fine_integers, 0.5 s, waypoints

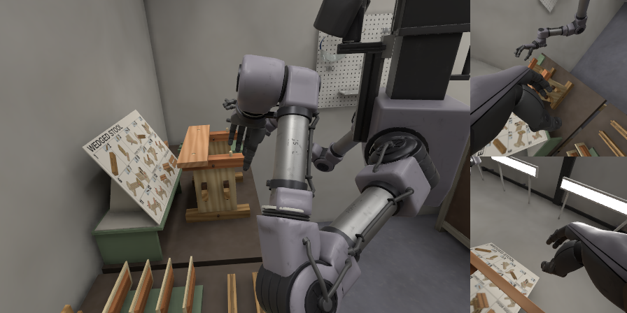R 594 -169 1144, 71 69 -12, -4 21 98, 44, tips 15 37 124, 25 96 126, 5 96 125, -15 96 122, -40 102 103. L 362 263 1174, 25 3 -97, -24 97 -3, 57, tips 15 -11 124, 24 -82 126, 5 -82 126, -14 -83 121, -36 -83 109. Base. Camera 181 770 1416, 36 -84 -40, -93 -37 -5
59379,-16920,114402,5942,18825,15446,4389,1478,3696,12413,2496,9562,12557,500,9608,12502,-1517,9590,12180,-3969,10186,10328,36151,26300,117375,-3503,28656,-48,5670,1522,-1077,12424,2371,-8248,12566,500,-8245,12565,-1397,-8254,12148,-3558,-8281,10909,0,0,0

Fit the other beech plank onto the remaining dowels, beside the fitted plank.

58844,-20452,114464,6177,19964,14924,4359,1471,3706,12411,2473,9503,12489,500,9624,12502,-1528,9605,12178,-3936,10138,10401,36140,26339,117371,-3502,28662,-17,5688,1530,-1084,12426,2397,-8270,12565,500,-8254,12564,-1404,-8237,12146,-3519,-8200,10930,8,-16,1
